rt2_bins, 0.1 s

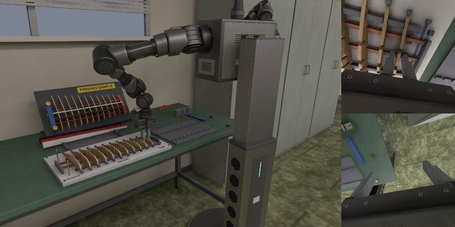R 493 -386 1138, 0 0 -100, 13 -99 0, 110. L 247 402 860, 0 0 -100, 15 -99 0, 18. Base. Camera -877 934 1383, 82 -50 -29, -52 -85 0

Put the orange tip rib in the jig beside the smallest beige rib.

0 128 128 128 128 128 128 0 128 128 132 128 128 128 213 128 128 128
